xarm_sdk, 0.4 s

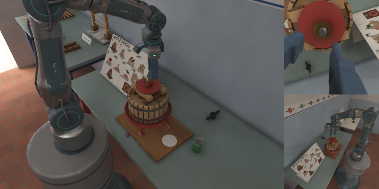R 448 10 351, 7 12 -99, 44 89 15, 50. Base. Camera -19 -646 904, 40 63 -66, 84 -55 -2
arm.set_servo_cartesian([448.5, 10.2, 351.3, 171.7, 0.6, 153.6])
arm.set_gripper_position(476)
base.move(0.0, 0.0, 0.0)

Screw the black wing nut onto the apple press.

arm.set_servo_cartesian([528.7, -32.9, 296.9, 173.9, 1.1, 160.6])
base.move(0.0, 0.1, 0.0)
